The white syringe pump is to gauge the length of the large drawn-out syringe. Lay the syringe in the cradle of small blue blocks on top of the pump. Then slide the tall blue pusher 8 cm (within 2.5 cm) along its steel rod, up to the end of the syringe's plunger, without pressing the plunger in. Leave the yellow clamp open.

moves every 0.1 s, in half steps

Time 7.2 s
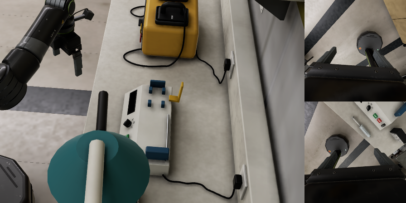C547 R447729498500600500566500425110e419688432 L314755633500600500566500425110e263648625

R496498496 L496500500
R498502496
R506512498500494500500
R522526496502486500500
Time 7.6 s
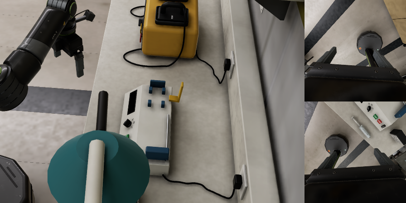C547 R449731498500600500569500427110e420689432 L314755633500600500566500425110e263648626

R536546493502480500500e524552500
R547568490502474500500e528574502
R553588486502470500500
R553604482502466500500
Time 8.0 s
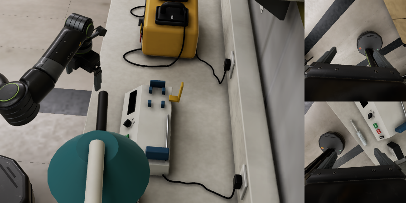C547 R460748496499600502582502443110e425703432 L314755633500600500566500425110e263648626

R548620476500464502500
R538634469496462502500
R524642466494464504500
R509640463494466506500
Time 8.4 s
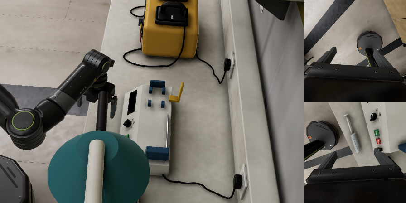C547 R468779489494600499595505468110e427730432 L314755633500600500566500425110e263648626

R497630462494470506500
R485612465494474506500
R480590471494478506500
R482566477494484504500
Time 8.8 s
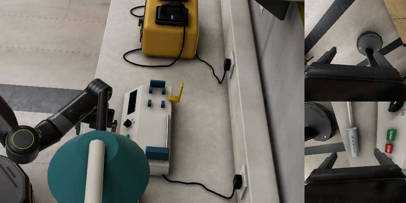C547 R466802482489599494599510487110e421749433 L314755633500600500566500425110e263648626

R489536487496492502500
R494512494
hold
hold
hold
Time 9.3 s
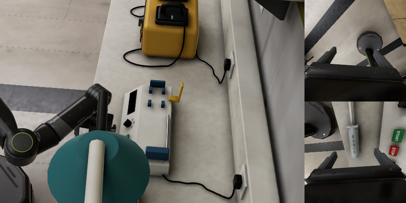C547 R465806481489599492599511489110e419752433 L314755633500600500566500425110e263648626

hold
R496496500
R496494500
R496496500
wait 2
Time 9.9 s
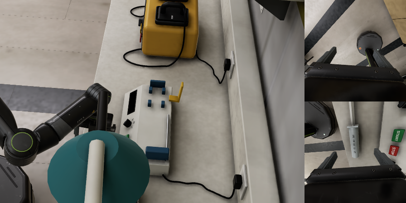C547 R465805481489599492599511489110e419752433 L314755633500600500566500425110e263648625

hold
R496504500500500500460
R494512498500500500460
R492524499500502500460
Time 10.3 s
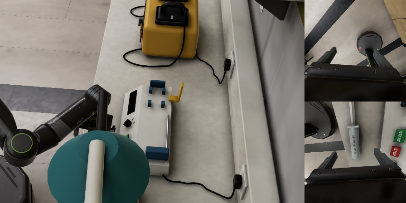C547 R465808481488599492599511488110e419753433 L314755633500600500566500425110e263648625

R492534499
R494538496
R494536496500500498460
R494532496500500498464
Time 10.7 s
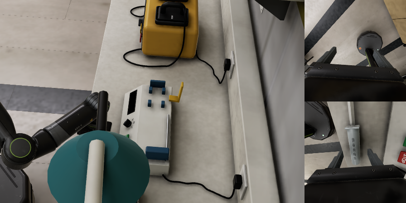C547 R464816480489599493599510488064e416759435 L314755633500600500566500425110e263648625

R494526498
R494516498
R496508500
R498502500
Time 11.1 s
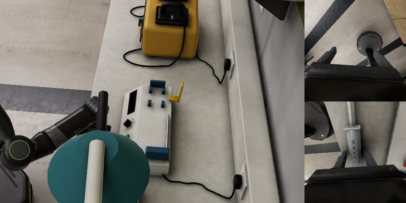C547 R463820480489599493599510488050e414763435 L314755633500600500566500425110e263648625

hold
R498498500500500500460
R498498500500500500460
R498498500500500500460
hold
R498498498500500500464
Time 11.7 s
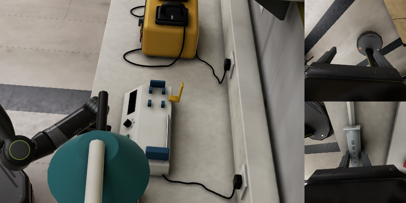C547 R463820480489599493599511488030e414763436 L314755633500600500566500425110e263648625

hold
hold
R496498500
hold
hold
R498498500
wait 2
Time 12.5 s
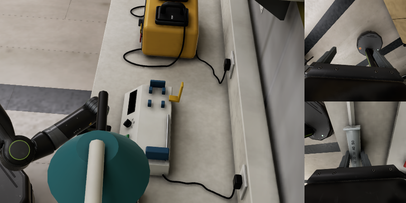C547 R463820480488599493599511488029e414763436 L314755633500600500566500425110e263648625

R498488500
R498474500
R500454502500506500500
R505438508500514500500
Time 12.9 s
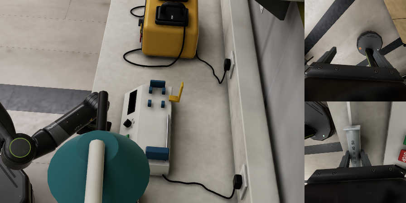C547 R464813480488599493598510484029e416759434 L314755633500600500566500425110e263648625

R515430517500526500500
R522432526500540500500
R528442530500548500500
R530454530500550500500
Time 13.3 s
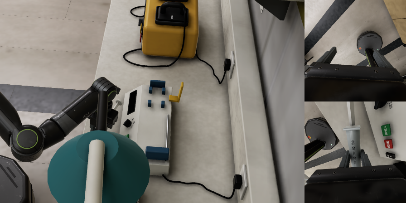C547 R470799486487599497588510454029e423752437 L314755633500600500566500425110e263648625

R530462532502550500500
R528468532502550500500
R528474530500552500500
R530476530500552498500
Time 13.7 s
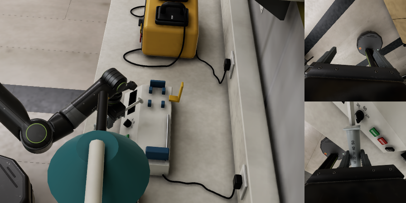C547 R477793493486599503563511423029e429753444 L314755633500600500566500425110e263648625

R530478532500550498500
R530480532500550500500
R530482532500550500500
R530484532500550498500
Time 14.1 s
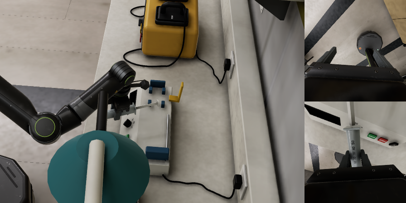C547 R484789500488599508529511405029e433755453 L314755633500600500566500425110e263648625

R530486530500550498500
R530486530500550500500
R530486530500550500500
R530488530500550498500
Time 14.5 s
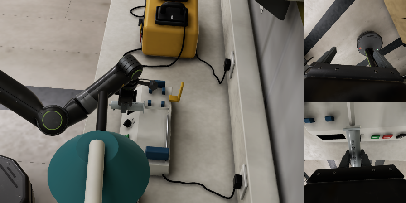C547 R492787507492599511490510401029e437755462 L314755633500600500566500425110e263648625

R532490530500550498500
R532490530500550498500
R530490530500550498500
R530492530500550498500
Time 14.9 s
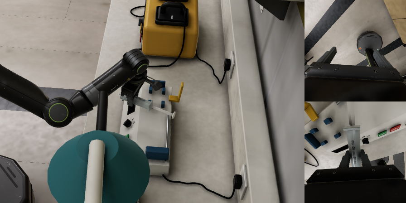C547 R500786514497599513453510412029e441755471 L314755633500600500566500425110e263648625

R532492530500550498500
R532494530500550500500
R530494530500550500500
R530494528500550498500
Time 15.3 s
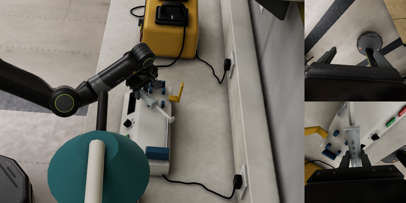C547 R508785521502599514423510437029e444753481 L314755633500600500566500425110e263648625

R530496528500550498500
R532498528500552498500
R530498528500550498500
R530498528500550498500
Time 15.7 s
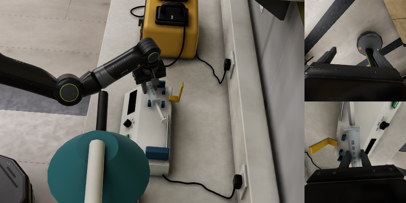C547 R515785527507599512405510472029e446750491 L314755633500600500566500425110e263648625

R528500526500546498500
R526502522500542498500
R519504519500534500500
R513504513500524500500
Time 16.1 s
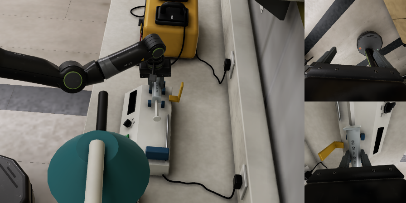C547 R521786532510599509401510501029e448745500 L314755633500600500566500425110e263648625

R507504508500514498500
R500502502500506498500
hold
hold
hold
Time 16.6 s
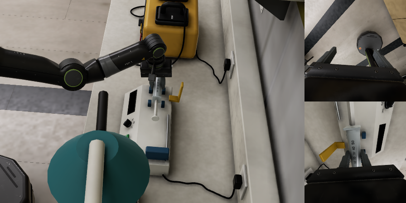C547 R522787533511599508401511506029e448744502 L314755633500600500566500425110e263648625

hold
R494498498
hold
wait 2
R496504496
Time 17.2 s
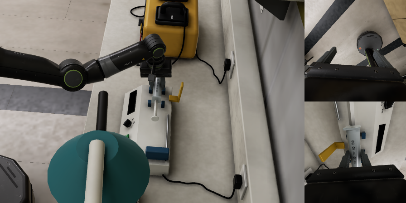C547 R522788532511599508401511506029e448745502 L314755633500600500566500425110e263648625

R496512494
R493524492
R493534492
R496536496
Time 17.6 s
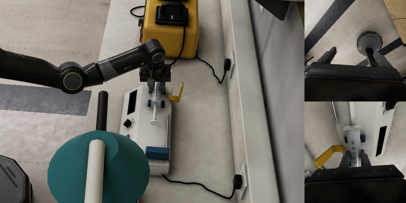C547 R522793531511599508401511506029e447747501 L314755633500600500566500425110e263648625

R496532498
R496526500
R496520498
R496512498
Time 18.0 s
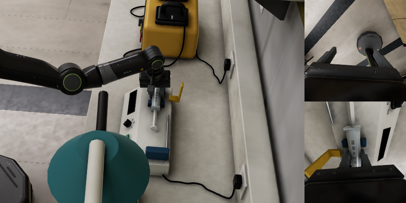C547 R522800531511599508401511506029e446749502 L314755633500600500566500425110e263648625

R496506498500502500517
R496502500
hold
hold
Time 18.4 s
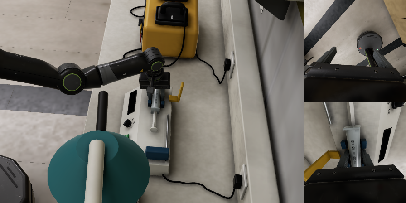C547 R522801531511599508401511507045e446749502 L314755633500600500566500425110e263648625

hold
hold
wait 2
R496484498
R496470498
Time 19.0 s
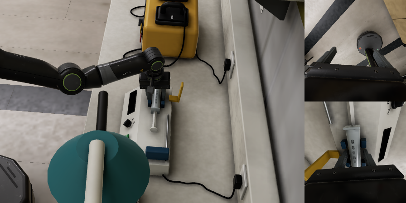C547 R522800531511599508401511507046e446749502 L314755633500600500566500425110e263648625

R496452496
R495434490
R496426470498500500500
R496426448
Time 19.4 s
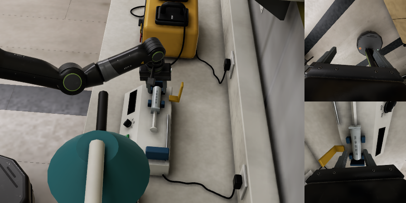C547 R522787528511599508401511507046e448746498 L314755634500600500566500425110e263648625

R494434420498500498500 L496498498
R494446398496500498500
R496460388496500498500
R493472386496500498500
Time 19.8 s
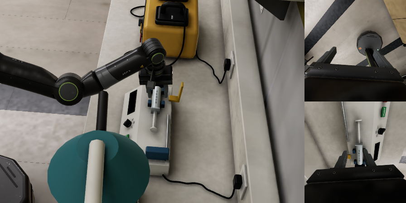C547 R521775507513599505401513506046e448743482 L314755633500600500566500425110e263648625

R493486384
R495494382496500498500
R495504382
R493514384496502498500
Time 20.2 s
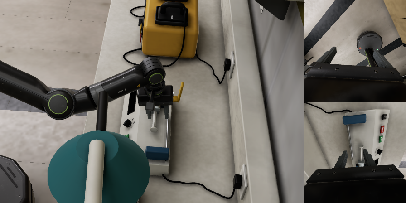C547 R521774481514599503401514506046e444740464 L314755633500600500566500425110e263648625

R493528386496502498500
R494540396496500498500
R494552418496500498500
R495560440
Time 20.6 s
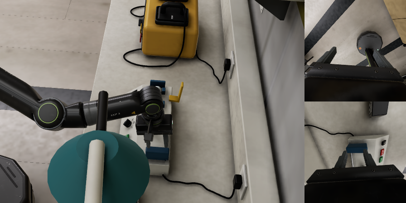C547 R520783458515599500401515506046e440739453 L314755633500600500566500425110e263648626

R495556466498500498500
R495546488
R496532498
R496518500
